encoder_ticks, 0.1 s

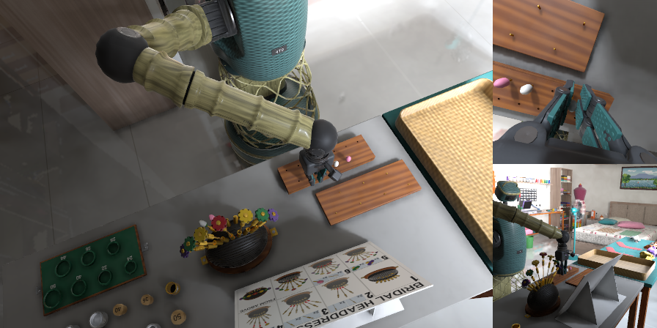R joints 133 29 46 107 -58 -64 56, 702 -101 72, 0 0 -100, 0 -100 0, 14. Torso joints 430. Base. Camera 1040 -317 1001, -44 4 -90, 35 93 -13
3557,2376,2574,3270,1393,1318,2690,14,430,0,0,2048

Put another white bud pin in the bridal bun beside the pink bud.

3583,2394,2580,3273,1393,1298,2683,0,430,0,0,2048
